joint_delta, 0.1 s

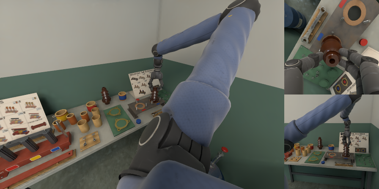R joints 32 130 -57 106 -62 27 87, 276 -900 194, 2 0 -100, 100 -6 2, 36, tips 0 -31 176, 15 28 178, -15 27 178. Torso joints 612. Base. Head -68 32. Camera 85 -92 640, 32 -78 -53, -93 -38 0

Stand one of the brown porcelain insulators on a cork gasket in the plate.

R499501502499499503499485t500527490i500478493m500479493 B500500500 E501500
